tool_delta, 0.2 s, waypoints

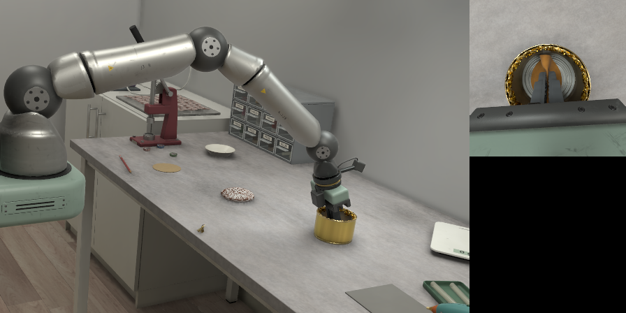R 324 582 1486, 32 94 12, 37 0 -93, 3. Base. Camera 610, 3 28 96, 99 -12 0

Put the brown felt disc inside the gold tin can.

R499500502500500500499 B500500500
